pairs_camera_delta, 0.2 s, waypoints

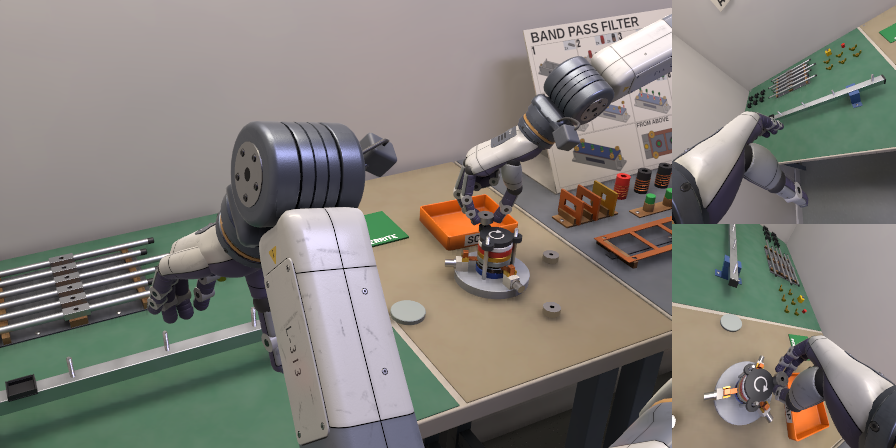R 224 -14 1148, 0 86 51, -98 -9 16, 17, tips 13 31 123, 23 62 125, 6 63 125, -10 43 56, -22 42 51. L -89 93 684, 1 86 50, 72 35 -61, 96, tips 15 12 123, 21 -106 124, 4 -106 125, -13 -107 122, -28 -104 102. Base. Camera 665, -1 -86 -50

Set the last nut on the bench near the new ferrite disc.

R: position x=+0 y=+0 z=+1 rotation rx=-0.2 ry=+0.3 rz=+0.2 grip=-14 thumb thumb_x=+1 thumb_y=+6 thumb_z=-1 index index_x=+0 index_y=-3 index_z=-1 middle middle_x=+1 middle_y=-5 middle_z=-2 ring ring_x=+0 ring_y=+0 ring_z=+0 little little_x=+1 little_y=-1 little_z=+1 | L: position x=+0 y=+0 z=+0 | base forward=+0 left=+0 turn_left=+0.0
